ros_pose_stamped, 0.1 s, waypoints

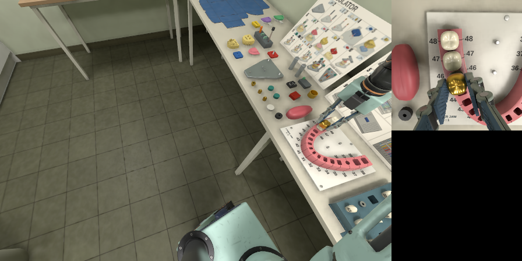R 561 231 88, 0 0 -100, 4 -100 0, 30. Base. Camera -47 193 614, 24 43 -87, 87 -49 0
pose: {position: {x: 0.5612, y: 0.2308, z: 0.0883}, orientation: {x: 1.000, y: 0.022, z: -0.002, w: 0.001}}
gripper: {position: 0.0301}
base: {forward: 0.0000, left: 0.0000, turn_left: 0.000}

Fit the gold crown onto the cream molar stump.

pose: {position: {x: 0.5618, y: 0.2302, z: 0.0750}, orientation: {x: 1.000, y: 0.026, z: -0.003, w: 0.002}}
gripper: {position: 0.0246}
base: {forward: 0.0000, left: -0.0002, turn_left: 0.000}
